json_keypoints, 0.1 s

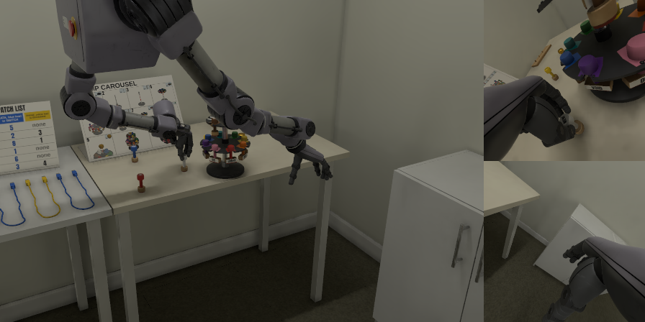R 604 17 890, 0 0 -100, 100 0 0, 96, tips 15 -12 123, 26 105 124, 5 106 125, -16 106 122, -40 102 103. L 350 431 864, 0 0 -100, -77 -64 0, 21, tips 15 -28 124, 22 -63 125, 5 -65 125, -11 -40 66, -27 -38 59. Base. Camera -311 -1171 1608, 45 80 -41, 87 -49 1
{"right": {"points": [603.9, 16.5, 1010.4, 545.9, 16.5, 890.4, 661.9, 16.5, 890.4], "thumb": [15.0, -12.1, 123.1], "index": [25.9, 105.4, 124.4], "middle": [5.0, 106.3, 125.3], "ring": [-16.1, 106.2, 121.7], "little": [-39.7, 102.0, 103.2]}, "left": {"points": [350.2, 431.3, 984.1, 334.5, 418.2, 864.1, 366.3, 444.6, 864.2], "thumb": [15.3, -27.6, 123.9], "index": [21.9, -63.2, 125.4], "middle": [5.0, -64.6, 125.0], "ring": [-11.3, -40.1, 65.9], "little": [-27.1, -37.7, 59.5]}, "base": [0.0, 0.0, 0.000]}

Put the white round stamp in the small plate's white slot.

{"left": {"points": [350.2, 431.3, 984.2, 337.0, 420.3, 864.1, 363.9, 442.6, 864.2], "thumb": [15.3, -29.9, 123.9], "index": [21.9, -58.2, 125.4], "middle": [5.0, -60.6, 125.0], "ring": [-11.5, -40.0, 65.1], "little": [-27.3, -37.5, 59.0]}, "base": [0.2, 0.0, 0.000]}
